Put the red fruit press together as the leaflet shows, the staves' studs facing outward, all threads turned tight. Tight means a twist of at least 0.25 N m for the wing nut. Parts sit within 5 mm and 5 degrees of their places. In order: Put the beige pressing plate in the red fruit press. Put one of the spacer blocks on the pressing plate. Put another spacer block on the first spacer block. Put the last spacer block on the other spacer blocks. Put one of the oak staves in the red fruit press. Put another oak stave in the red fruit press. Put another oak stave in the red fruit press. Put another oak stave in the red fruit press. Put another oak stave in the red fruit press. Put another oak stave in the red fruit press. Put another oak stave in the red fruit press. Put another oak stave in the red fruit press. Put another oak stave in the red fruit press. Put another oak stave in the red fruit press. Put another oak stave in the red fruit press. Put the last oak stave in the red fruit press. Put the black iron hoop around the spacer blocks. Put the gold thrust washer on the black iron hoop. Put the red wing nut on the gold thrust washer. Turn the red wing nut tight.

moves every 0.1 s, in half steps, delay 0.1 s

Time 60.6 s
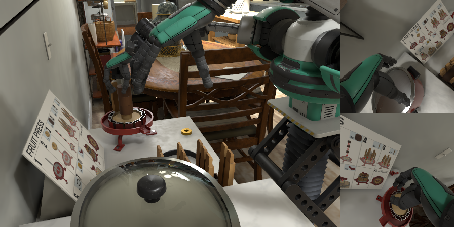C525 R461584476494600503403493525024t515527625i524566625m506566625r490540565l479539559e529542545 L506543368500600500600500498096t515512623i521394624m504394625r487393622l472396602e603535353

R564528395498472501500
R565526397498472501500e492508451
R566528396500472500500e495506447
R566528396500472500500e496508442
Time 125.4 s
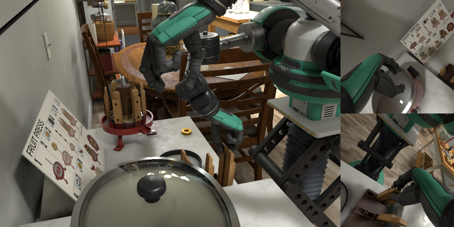C525 R540610424498600499597502523007t515534626i525556626m506557626r490540566l478539560e534555495 L507543368500600500600500497033t515477624i523429626m506429625r490460566l478461559e600540353

Rt501512496i498493498m500497498r500500499l501500499
Rt502521493i498491497m500495496r500500497l501500497
R501496502t503525491i497488496m500491495
R503480501i497488495r500500497l501500497
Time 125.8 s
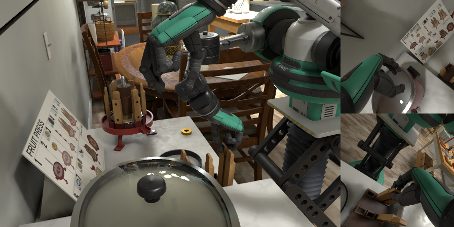C525 R540610424498600499597502523005t515536625i524555626m506556625r490540564l479539558e534555495 L507543368500600500600500497033t515478624i523429626m506429625r490460566l478461559e600540353

R503460501i497487495r500500497e498476504
R501438502498502501500l500500498e495464508
R497424506500506500500i497488495r500500497l500500498e494462510
R473428518500518500500e488468528
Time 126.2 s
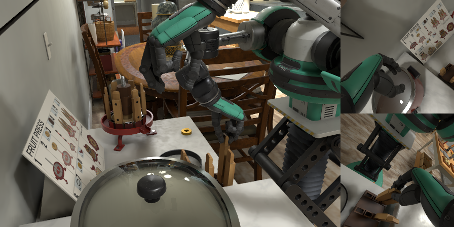C525 R540600425497600499598503522004t514536625i525554626m507557626r490540561l479539555e533551496 L507543368500600500600500497033t515478624i523429626m506429625r490460566l478461559e600540353

R445440532500532500500m498490495r500501497l500501498e481478543
R419454548501548497500e477482564
R402464558501558497500e478482573
R392476561500562500500r500501498l500501498
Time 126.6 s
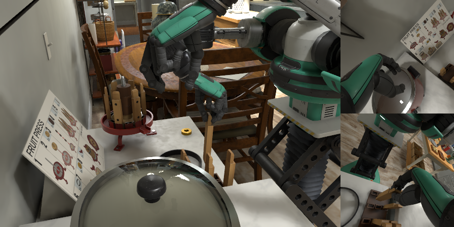C525 R527588433498600500600502494004t514536625i525554626m506557626r490541558l479540553e530545506 L507543368500600500600500497033t515478624i523429626m506429625r490460566l478461559e600539353

R389484560500564500500
R392490561500566500500
R392490561500568500500r499502499l500501500
R393492563500568500500e497494558
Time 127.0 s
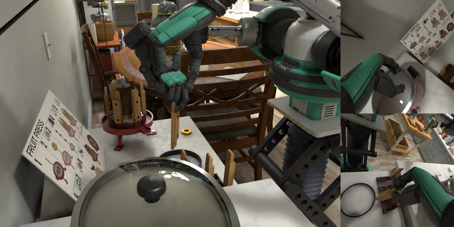C525 R503584446498600501585502448004t514536625i524554626m506557625r490542556l478541551e527544521 L507543368500600500600500497033t515478624i523429626m506429625r490460566l478461559e600539353

R394492565500568500500e500490551
R398492563500568500500e504494546
R399492561498566501500e505494541
R405498563498566501500e503496537
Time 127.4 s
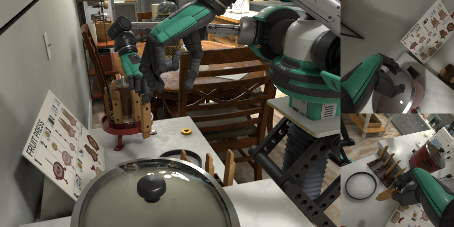C525 R481583459500600501549501413004t514536625i524554626m506557625r489543556l478542551e527543532 L507543368500600500600500497033t515478624i523429626m506429625r490460566l478461559e600539353

R405498563501568502500
R406496562501568502500
R408496561498568501500
R413498561499568503500
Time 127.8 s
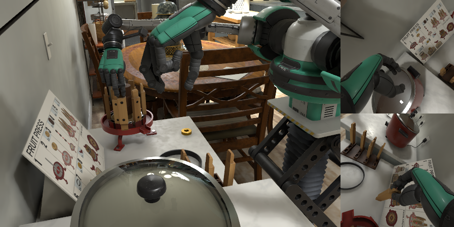C525 R460582473501600500500500400004t514536625i524554626m506557625r489543556l478542551e527542538 L507543368500600500600500497033t515478624i523429626m506429625r490460566l478461559e600540353

R418498562501568502500
R424498561501568502500e506488515
R432498561499568503500e503484517
R440500561499568503500t505523492
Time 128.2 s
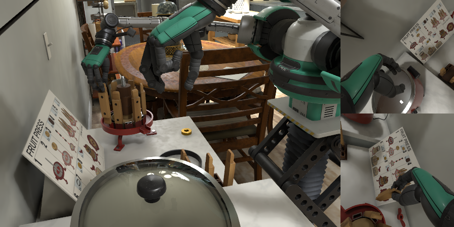C525 R441582488501600499445500416004t514536625i524554626m506557625r489543556l478542551e528541542 L507543368500600500600500497033t515477624i523429626m506429625r490460566l478461559e600540353

R449498563501568502500
R462500562501566502500
R471500561502568503500
R484502560502568503500e517468532
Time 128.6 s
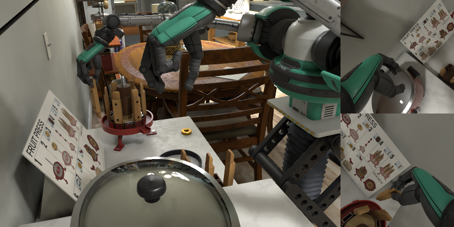C525 R432582500500600499415499448004t514536625i525555626m506557625r489543556l478542551e529539546 L507543368500600500600500497033t515478624i523429626m506429625r490460566l478461559e600539353

R497500562501568502500e518464531
R505500564501568502500e518466527
R511500563501568502500
R511502558501562502500
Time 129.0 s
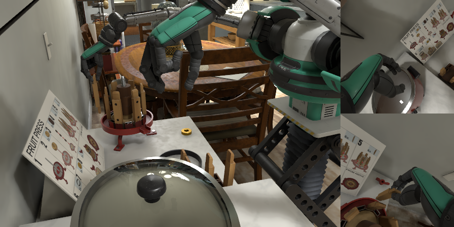C525 R432583514498600500400498496004t514536625i525555626m506557625r489543556l478542551e533532553 L507543368500600500600500497033t515478624i523429626m506429625r490460566l478461559e600539353

R510504548500550500500
R506506529502532499500
R503508512502516499500e498510501
hold
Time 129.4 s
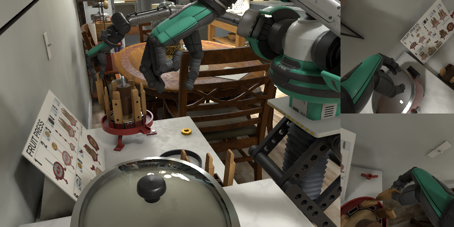C525 R433584523497600501404497527004t514536625i525555626m506557625r489543556l478542551e534529555 L507543368500600500600500497033t515477624i523429626m506429625r490460566l478461559e600539353

hold
hold
R518502494500506500500
R532506491500512500500
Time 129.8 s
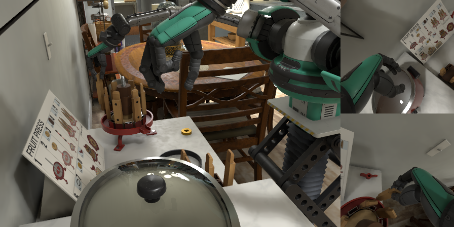C525 R433584523497600501404497529004t514536625i525555626m506557625r489543556l478542551e534531555 L507543368500600500600500497033t515478624i523429626m506429625r490460566l478461559e600539353

R533506490500510500500
R530506492
R522508494
R512508497
